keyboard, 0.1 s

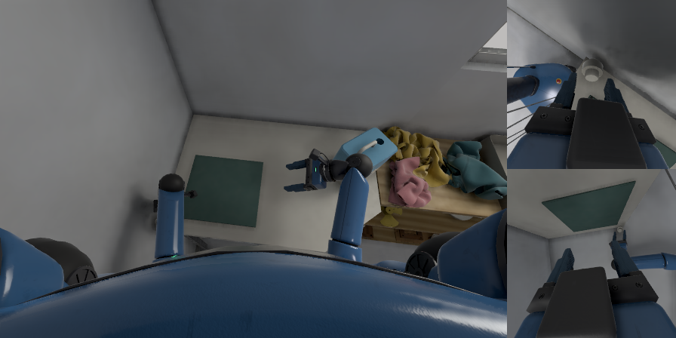R 126 703 323, -77 62 13, -14 2 -99, 72. L -339 846 222, -38 90 -21, -30 10 95, 54. Camera 904, 0 89 45, 100 0 0

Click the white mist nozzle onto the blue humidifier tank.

L> a1 f2
